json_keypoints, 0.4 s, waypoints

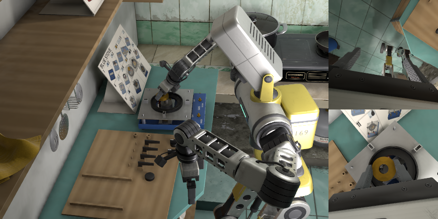R 353 -500 133, 40 -35 -85, -67 -74 0, 54. L 340 250 321, 0 0 -100, 0 -100 0, 110. Base. Camera 468 1188 1338, -6 -79 -61, -99 11 -5
{"right": {"points": [304.9, -457.9, 234.6, 377.4, -472.9, 133.1, 327.7, -528.0, 132.9]}, "left": {"points": [340.1, 249.7, 441.0, 340.2, 184.6, 321.1, 340.1, 314.6, 321.0]}, "base": [0.0, 0.0, 0.000]}

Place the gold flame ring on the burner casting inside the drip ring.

{"right": {"points": [285.6, -464.5, 228.1, 356.2, -481.5, 126.5, 309.7, -532.8, 126.3]}, "left": {"points": [339.9, 249.6, 441.4, 340.2, 184.6, 321.4, 339.9, 314.6, 321.4]}, "base": [-0.2, -0.1, 0.000]}
